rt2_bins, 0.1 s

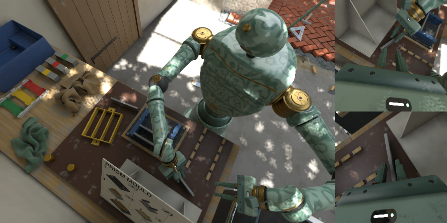R 604 129 61, 7 61 -79, 99 -10 1, 24. L 543 250 193, 42 -60 -68, -82 -57 -1, 24. Base. Camera 674 90 815, -31 -28 -91, -72 70 3

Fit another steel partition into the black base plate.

0 128 130 125 128 128 128 200 128 128 128 128 128 128 200 128 128 128
